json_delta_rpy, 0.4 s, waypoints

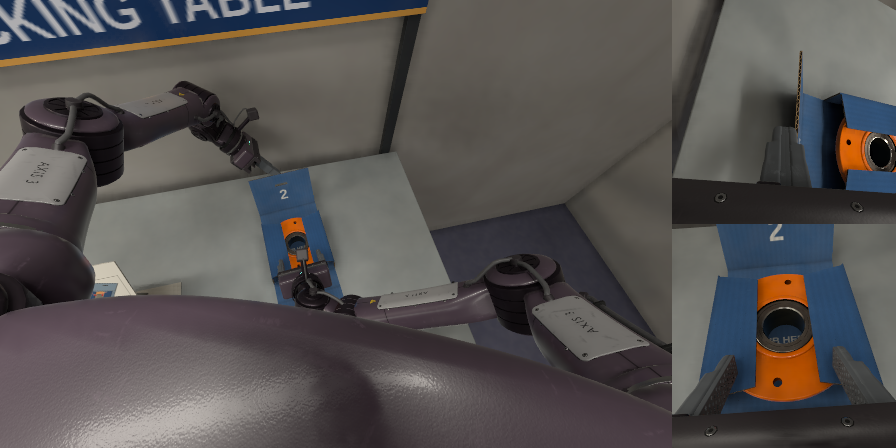R 366 157 61, 68 36 -64, 47 -88 0, 86. L 584 282 112, 4 -64 -77, -83 -45 33, 0. Base. Head 12 62. Camera 117 15 772, 46 9 -88, 20 -98 0

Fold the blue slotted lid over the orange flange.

{"right": {"position": {"x": 0.4, "y": -0.6, "z": -1.7}, "rotation": {"roll": -0.1, "pitch": 0.2, "yaw": 0.1}}, "left": {"position": {"x": -23.5, "y": -3.7, "z": 1.9}, "rotation": {"roll": -7.9, "pitch": 8.0, "yaw": 0.9}}, "base": {"forward": 0.0, "left": -0.1, "turn_left": 0.0}}
